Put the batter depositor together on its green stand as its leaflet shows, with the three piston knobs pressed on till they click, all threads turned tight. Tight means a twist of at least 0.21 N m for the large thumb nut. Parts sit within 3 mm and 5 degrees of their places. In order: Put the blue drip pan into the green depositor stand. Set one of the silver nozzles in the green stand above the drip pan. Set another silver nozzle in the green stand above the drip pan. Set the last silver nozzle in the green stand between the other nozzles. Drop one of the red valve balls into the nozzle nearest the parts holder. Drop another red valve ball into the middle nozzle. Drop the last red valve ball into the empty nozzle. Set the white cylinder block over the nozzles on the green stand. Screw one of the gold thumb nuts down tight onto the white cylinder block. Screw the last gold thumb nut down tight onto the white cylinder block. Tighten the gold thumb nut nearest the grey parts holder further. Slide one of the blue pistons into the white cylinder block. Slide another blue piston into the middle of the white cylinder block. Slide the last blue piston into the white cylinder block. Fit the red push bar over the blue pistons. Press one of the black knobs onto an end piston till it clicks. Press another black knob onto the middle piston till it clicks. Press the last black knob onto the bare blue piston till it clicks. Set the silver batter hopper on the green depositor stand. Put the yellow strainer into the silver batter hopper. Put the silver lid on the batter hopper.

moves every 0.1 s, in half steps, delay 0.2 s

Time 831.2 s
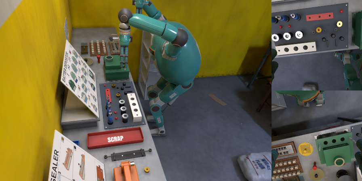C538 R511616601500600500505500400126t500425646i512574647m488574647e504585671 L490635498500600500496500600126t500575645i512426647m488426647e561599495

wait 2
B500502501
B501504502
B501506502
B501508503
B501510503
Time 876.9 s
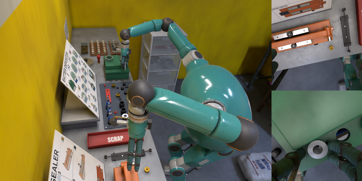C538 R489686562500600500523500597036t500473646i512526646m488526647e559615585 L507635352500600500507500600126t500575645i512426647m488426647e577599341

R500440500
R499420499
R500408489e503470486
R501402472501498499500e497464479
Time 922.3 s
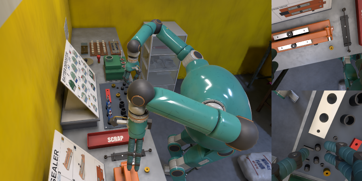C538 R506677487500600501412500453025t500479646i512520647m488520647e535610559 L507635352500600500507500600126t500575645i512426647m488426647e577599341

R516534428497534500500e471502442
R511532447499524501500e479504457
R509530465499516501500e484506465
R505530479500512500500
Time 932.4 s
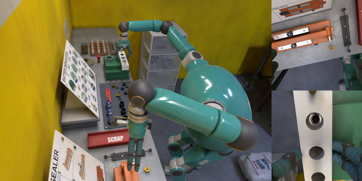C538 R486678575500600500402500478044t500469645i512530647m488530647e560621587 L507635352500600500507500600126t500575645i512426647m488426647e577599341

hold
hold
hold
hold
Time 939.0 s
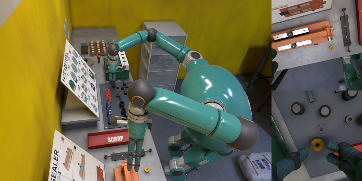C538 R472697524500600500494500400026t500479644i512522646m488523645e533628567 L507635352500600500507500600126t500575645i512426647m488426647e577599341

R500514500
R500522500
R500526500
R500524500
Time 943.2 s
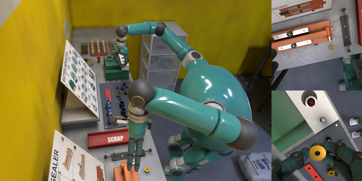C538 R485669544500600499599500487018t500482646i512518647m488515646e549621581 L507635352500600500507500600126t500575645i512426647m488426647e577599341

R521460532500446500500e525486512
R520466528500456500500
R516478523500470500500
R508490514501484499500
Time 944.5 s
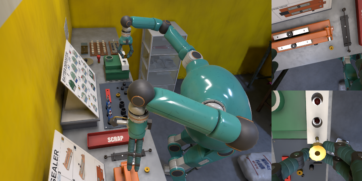C538 R490661552501600499596499527018t500482646i512518647m488515646e556620584 L507635352500600500507500600126t500575645i512426647m488426647e577599341

R500508500
R500510500
R500510500
R500510500
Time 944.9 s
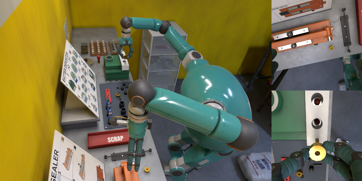C538 R490663552501600500596500527018t500482646i512518647m488515646e556620585 L507635352500600500507500600126t500575645i512426647m488426647e577599341

R500510500
R501510501
R500510500
R500510500
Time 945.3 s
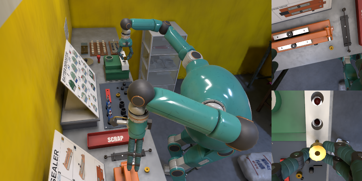C538 R490666552501600500596499527018t500482646i512518647m488515646e556621585 L507635352500600500507500600126t500575645i512426647m488426647e577599341

R500510500
R500510500
R500510500
R500510500
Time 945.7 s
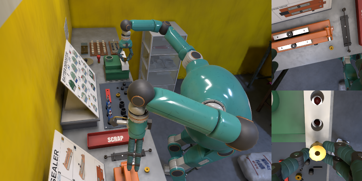C538 R490668552501600499596499527018t500482646i512518647m488515646e557622586 L507635352500600500507500600126t500575645i512426647m488426647e577599341

R500510500
R500510500
R500510500
R500510500
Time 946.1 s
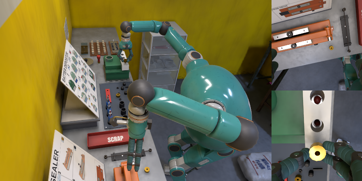C538 R490670552501600499596499527018t500482646i512518647m488515646e557622586 L507635352500600500507500600126t500575645i512426647m488426647e577599341

R500508500
R500508500
R500506500
R500506500
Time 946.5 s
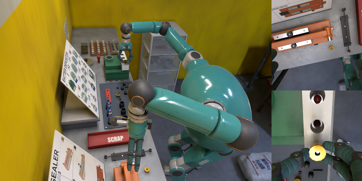C538 R490672552501600499596499527018t500482646i512518647m488515646e557623586 L507635352500600500507500600126t500575645i512426647m488426647e577599341

R500504500
R500502500
hold
hold
R500502500500522500500t500513495i500488496m500491496
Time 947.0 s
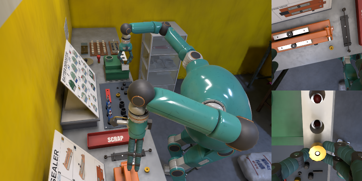C538 R491673552501600499596500527018t500482646i512518647m488516646e557623586 L507635352500600500507500600126t500575645i512426647m488426647e577599341

R500502500500548500500e501494499
R500502500500578500500
R501502501501602501500
R501502501501614501500e506492500
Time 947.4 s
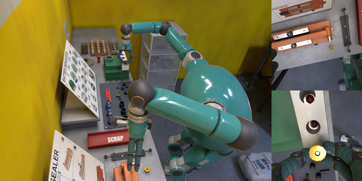C538 R490673552500600499599500484018t500482646i512518647m488515646e557623586 L507636352500600500507500600126t500575645i512426647m488426647e577599341

R501502501500616500500
R501502501500614500500
R503502500500614500500
R503502500501616501500e506492500
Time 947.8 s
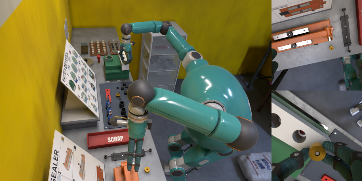C538 R490673553500600500561500421018t500481646i512517647m488515646e558622586 L507635352500600500507500600126t500575645i512426647m488426647e577599341

R503502500501616501500
R504502499500614500500
R504502499499614501500
R503502497499616501500e504492499
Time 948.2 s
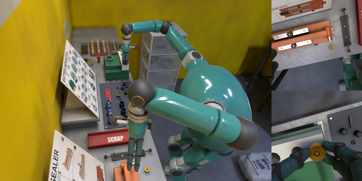C538 R491673553499600500480500402018t500481646i512517647m488515646e558621586 L507635352500600500507500600126t500575645i512426647m488426647e577599341

R503502497500616500500
R503500497500614500500
R502502496500614500500
R503502494500616500500e499490496
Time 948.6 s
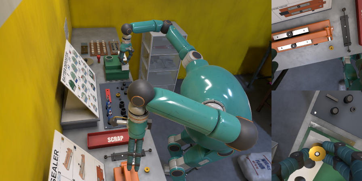C538 R491673553499600501413500451018t500481646i512517647m488515646e559620586 L507635352500600500507500600126t500575645i512426647m488426647e577599341

R503502494500616500500
R500502494501614501500
R500502494501614501500
R499500496500614500500e499492496
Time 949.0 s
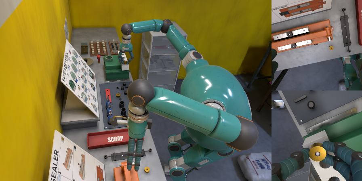C538 R491673553500600501406500535018t500482645i512518647m488516646e558618585 L507635352500600500507500600126t500575645i512426647m488426647e577599341

R499502496500614500500
R499502496501614501500
R497500497501614501500e500492497
R497500497499616501500
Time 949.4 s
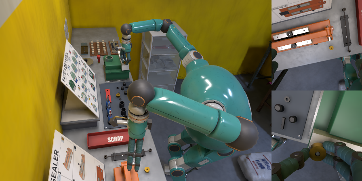C538 R491673553501600501465500594018t500482645i512518647m488516646e558617585 L507635352500600500507500600126t500575645i512426647m488426647e577599341

R497502497499616501500
R496502498501614501500e499494496
R497502500503606500500
R499500499500568500500
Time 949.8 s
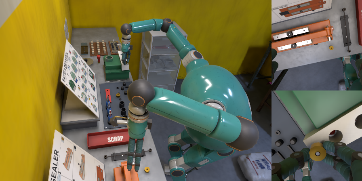C538 R491673552501600500548500588018t500482645i512518647m488516646e558616584 L507636352500600500507500600126t500575645i512426647m488426647e577599341

hold
R499502499500504500500
hold
hold
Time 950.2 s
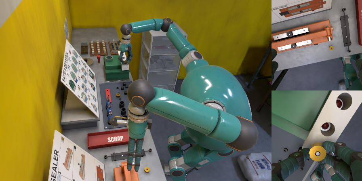C538 R491673552501600500572500569018t500482645i512518647m488516646e558616584 L507635352500600500507500600126t500575645i512426647m488426647e577599341

R500500500
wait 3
Rt500511496i500489497m500492498
R499502499500496500500t500505499i500495499m500497499
R499502499500486500500t500499500i500501500m500501500
R499502499500472500500t500498500i500502500m500502500
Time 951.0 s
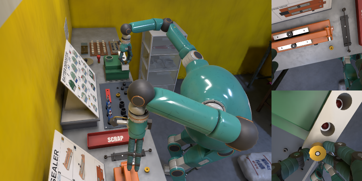C538 R491673552501600500570500571019t500482646i512519647m488516646e558616584 L507635352500600500507500600126t500575645i512426647m488426647e577599341

R501502499499436499500t500497500i500502500m500503500
R501500499499402499500t500496500i500503500m500504500
R500500500500386500500t500495500i500504499m500506500e501502501
R500500500500382500500t500496500m500507500
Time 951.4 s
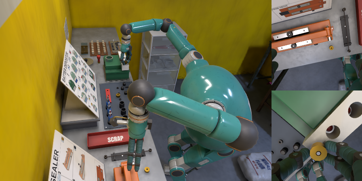C538 R491674552501600500533500594025t500479646i512522648m488519646e558617585 L507635352500600500507500600126t500575645i512426647m488426647e577599341

R501500501499382499500i500502499m500504500
R501500501499382499500
R501500501500382500500t500499500e503504503
R501500501500382500500
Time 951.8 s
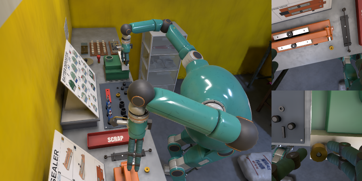C538 R491673552501600500448500586033t500475646i512525646m488525646e558618585 L507635352500600500507500600126t500575645i512426647m488426647e577599341

R501500501499382499500
R500500503499382499500e499504501
R500500503500382500500
R499500501500382500500
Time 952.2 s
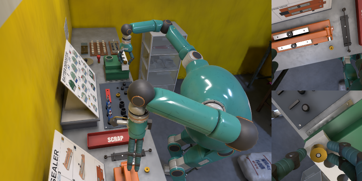C538 R491674552500600501401500514034t500474646i512525646m488525646e558619586 L507635352500600500507500600126t500575645i512426647m488426647e577599341

R499500501499382499500e499506501
R499500501499382499500
R499500501500382500500
R499500501500382500500e500500500
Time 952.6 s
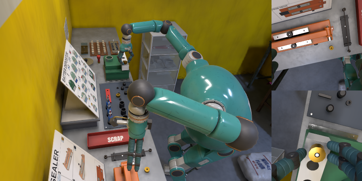C538 R491673553499600500426499433034t500474646i512525646m488525646e558621586 L507635352500600500507500600126t500575645i512426647m488426647e577599341

R499500501500382500500
R497500500500382500500
R500502500501382499500
R499500499501382499500e496502498
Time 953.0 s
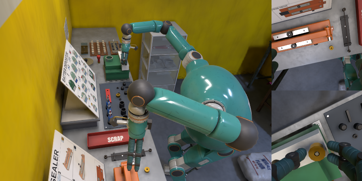C538 R491674553499600499505500400034t500474646i512525646m488525646e558622587 L507635352500600500507500600126t500575645i512426647m488426647e577599341

R499500499499382499500
R497498500499382499500
R500500500500382500500
R499500499500382500500e499498499
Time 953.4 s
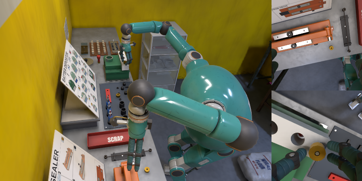C538 R490673553500600499581500441034t500474646i512525646m488525646e557623587 L507635352500600500507500600126t500575645i512426647m488426647e577599341

R499500499499382499500
R499500499499390499500
R500502500500430500500
R500500500
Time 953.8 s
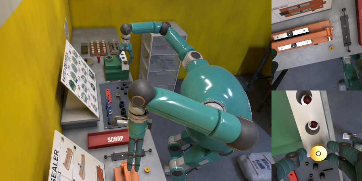C538 R490673552501600499597500523034t500474646i512525646m488525646e557624586 L507635352500600500507500600126t500575645i512426647m488426647e577599341

hold
hold
Rt500505500i500496500m500496500
R500500500500502500500
Rt500505500i500496500m500496500
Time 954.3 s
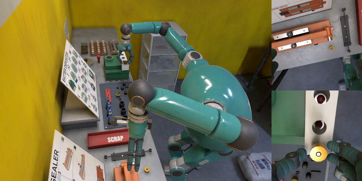C538 R490673552500600499594500533034t500474646i512525646m488525646e557624586 L507635352500600500507500600126t500575645i512426647m488426647e577599341

R500500500500504500500t500505500i500496500m500496500
R500500500500506500500t500505500i500496500m500496500
R500500500500508500500t500505500i500496500m500496500
R500500500500516500500t500501500i500499500m500499500
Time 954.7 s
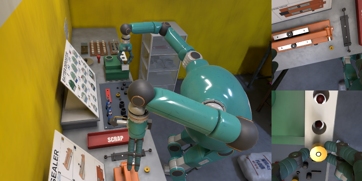C538 R490673552500600499595500531022t500481646i512520646m488520646e557624586 L507635352500600500507500600126t500575645i512426647m488426647e577599341

R500500500500530500500t500506498i500496499m500496499
R500500500500564500500t500510495i500493497m500493497
R500500500501596501500t500509496m500494498e504490499
R501500501501612501500t500510496i500492498m500493498
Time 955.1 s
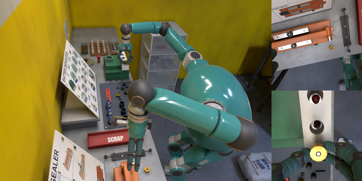C538 R490673553500600499599500513019t500483646i512519647m488519647e557624587 L507635352500600500507500600126t500575645i512426647m488426647e577599341

R501500501500618500500t500509497
R500500500500618500500t500510496
R501500499500618500500t500512496i500492498m500493498e506492500
R501500499501618501500t500513495i500491497m500492498
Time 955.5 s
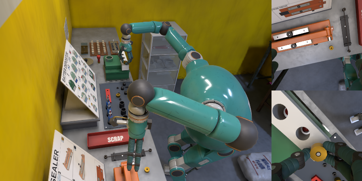C538 R490674553500600499576500435018t500483645i512518646m488518646e557623587 L507635352500600500507500600126t500575645i512426647m488426647e577599341

R501500499501618501500t500514495i500491497
R501500499501616501500
R500500497500616500500e500492497
R500500497500618500500
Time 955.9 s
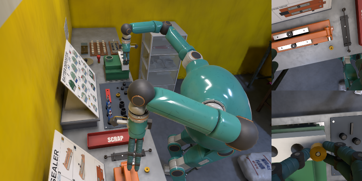C538 R491674553499600500498500400017t500483645i512517646m488517646e558622587 L507635352500600500507500600126t500575645i512426647m488426647e577599341

R499500496501618501500
R499500496501618501500e500494497
R499500496500618503500
R499500496500616503500
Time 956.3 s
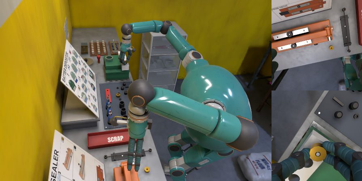C538 R491674553500600501415500447017t500483646i512517646m488517646e558620586 L507636352500600500507500600126t500575645i512426647m488426647e577599341

R497500497500616500500e499490496
R497500497500618500500
R496500496501618501500
R496500498501618501500
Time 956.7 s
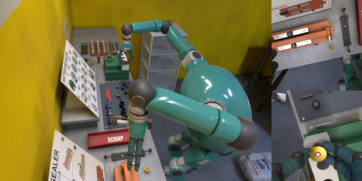C538 R491674553501600501402500520017t500483646i512517646m488517646e558619585 L507635352500600500507500600126t500575645i512426647m488426647e577599341

R496500498501618501500e497490494
R496500498501616501500
R496500498501616501500
R494500500500618503500
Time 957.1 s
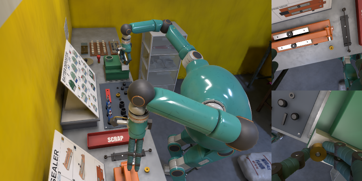C538 R491674552501600501453500589017t500483646i512517646m488517646e558617585 L507636352500600500507500600126t500575645i512426647m488426647e577599341

R496500501500618503500e502488496
R496500501501618501500
R497500503500610500500
R499500501500568500500
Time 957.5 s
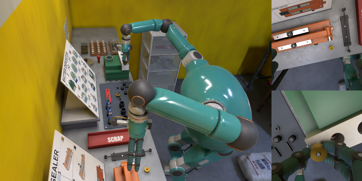C538 R491674552501600500538500592017t500483646i512518646m488517647e558616584 L507635352500600500507500600126t500575645i512426647m488426647e577599341

R499500501500526500500
hold
hold
R500500500500498500500t500510496i500492497m500493497
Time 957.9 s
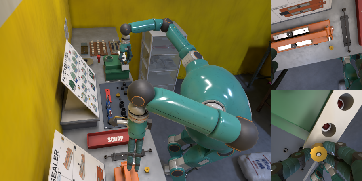C538 R490674552501600499573500569017t500484645i512518646m488518647e558616584 L507635352500600500507500600126t500575645i512426647m488426647e577599341

R500500500500494500500t500503499i500497499m500498499
R500498500500486500500t500499500i500501500m500501500
R500498500500472500500t500498500i500502500m500502500
R500500500500436500500t500497500i500503500m500503500
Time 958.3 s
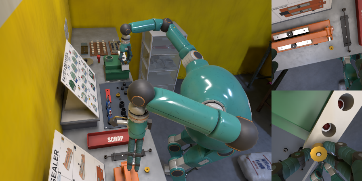C538 R490674552501600499569500572019t500483646i512519647m488519647e558616584 L507635352500600500507500600126t500575645i512426647m488426647e577599341

R501500499500402500500t500496500i500504500m500504500e500500500
R501500499500386500500t500493500i500505500m500506500
R501500499500382500500i500503500m500504500
R501502501499382499500m500502500
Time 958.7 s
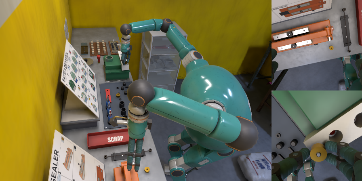C538 R490673552500600500512500599028t500478646i512523647m488523647e558617584 L507635352500600500507500600126t500575645i512426647m488426647e577599341

R501500501499382499500e503504503
R501500501500382500500
R503500500500382500500
R501500501500382497500
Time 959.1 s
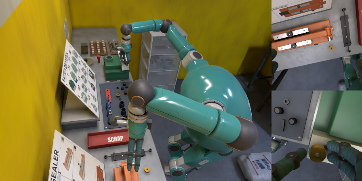C538 R491674552500600501424499564034t500474646i512525647m488525647e558618585 L507635352500600500507500600126t500575645i512426647m488426647e577599341

R500500503499382499500e500500500
R499500501499382499500
R501498501500382500500
R501500501500382500500
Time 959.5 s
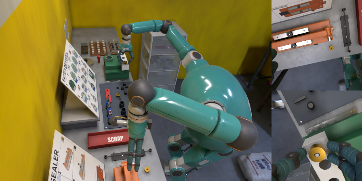C538 R491673553500600501402500482034t500474646i512525647m488525647e558619586 L507635352500600500507500600126t500575645i512426647m488426647e577599341

R499500501500382500500e499504501
R499500501499382499500
R499500501499382499500
R499502501500382500500e499506501
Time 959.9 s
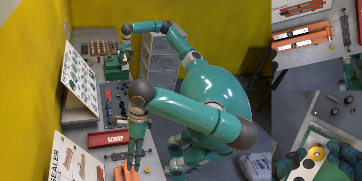C538 R491673553499600500443500418034t500474646i512525647m488525647e558621586 L507635352500600500507500600126t500575645i512426647m488426647e577599341

R499500501500382500500
R500500500500382500500e500500500
R499500499500382500500
R499500499500382500500
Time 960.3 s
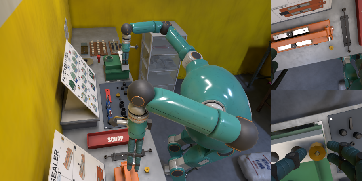C538 R491674553499600499527500404034t500474646i512525647m488525647e558622587 L507636352500600500507500600126t500575645i512426647m488426647e577599341

R499500501500382497500
R497500500500382497500e496504498
R499500499500382500500
R500500497500382500500
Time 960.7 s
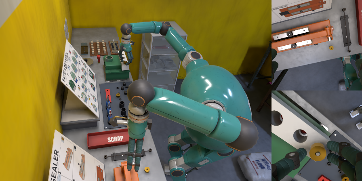C538 R490674553500600499591499460034t500474646i512525647m488525647e557623586 L507635352500600500507500600126t500575645i512426647m488426647e577599341

R501500499500390500500e500500500
R500500500499430499500
hold
R500500500500496500500
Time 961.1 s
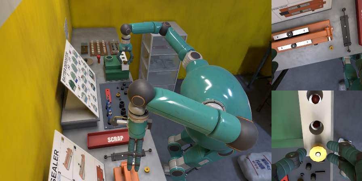C538 R490673553500600499595500532034t500474646i512525647m488525647e557623586 L507635352500600500507500600126t500575645i512426647m488426647e577599341

hold
R500500500t500505500i500496500m500496500
R500500500500502500500t500506500i500495500m500495500
R500500500500504500500t500506500i500495500m500495500
